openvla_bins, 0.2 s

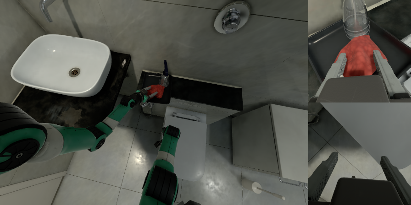R 82 229 766, 0 36 93, 50 81 -31, 80. L -10 -84 824, 55 -36 76, 74 63 -24, 50. Base. Camera 1465, 0 -36 -93

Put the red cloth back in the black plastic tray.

128 128 128 128 128 128 255 111 138 103 128 128 128 160 128 128 128
